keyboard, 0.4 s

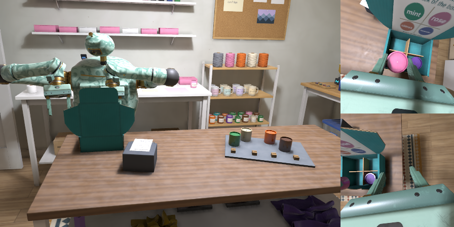R -480 368 1109, 18 87 -46, -94 2 -34, 67. L -260 386 1178, 8 84 -53, -99 -1 -16, 51. Base. Camera 528, 1 31 95, 100 -2 0

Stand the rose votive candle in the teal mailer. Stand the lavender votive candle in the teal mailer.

R> a6 r1 s2 L> a5 f1 x3
